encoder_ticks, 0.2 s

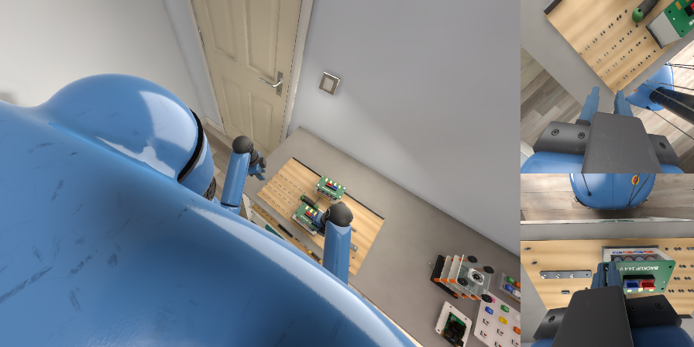R joints -31 -4 110 0 -106 -159, 361 -49 95, 0 0 -100, -16 99 0, 7. L joints 28 -9 124 20 -110 -72, 377 293 155, 20 -26 -95, -78 -62 0, 30. Torso joints 766. Base. Camera 79 43 874, 36 32 -88, 66 -75 0
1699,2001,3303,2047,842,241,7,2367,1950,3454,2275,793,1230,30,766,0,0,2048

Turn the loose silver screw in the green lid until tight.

1703,2001,3304,2052,840,569,0,2367,1950,3454,2275,793,1229,30,766,0,0,2048
